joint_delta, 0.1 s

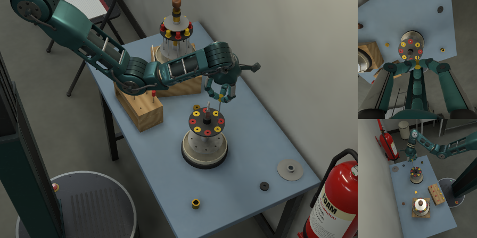R joints 24 38 88 40 -107 126, 554 -134 343, -1 0 -100, -65 -76 0, 8, tips 0 -12 152, 11 6 153, -11 6 152. Torso joints 818. Base. Camera 166 -1071 1503, 16 60 -79, 97 -25 1

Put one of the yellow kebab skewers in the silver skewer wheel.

R501495502500504496501t501519490i475483481m522488485 B500500500
